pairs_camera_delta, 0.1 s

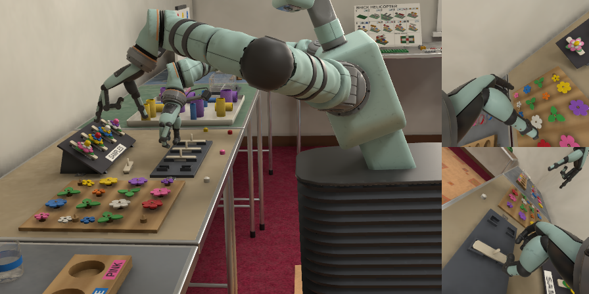R -129 1 1493, 3 97 24, -39 23 -89, 15, tips 14 20 90, 14 58 91, 6 36 62. L -211 -65 1207, 5 96 28, 98 -9 16, 61, tips 13 11 103, 13 -89 104, 5 -36 63. Base. Camera 453, -4 -96 -28

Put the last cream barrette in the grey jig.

R: position x=-21 y=+0 z=-5 rotation rx=+0.7 ry=+12.4 rz=+3.0 grip=+1 thumb thumb_x=+0 thumb_y=+0 thumb_z=+0 index index_x=+0 index_y=-1 index_z=+0 middle middle_x=+0 middle_y=+0 middle_z=+0 | L: position x=+0 y=+0 z=+0 grip=+1 thumb thumb_x=+0 thumb_y=+0 thumb_z=+0 index index_x=+0 index_y=+0 index_z=+0 middle middle_x=+0 middle_y=+0 middle_z=+0 | base forward=+0 left=+0 turn_left=+0.0
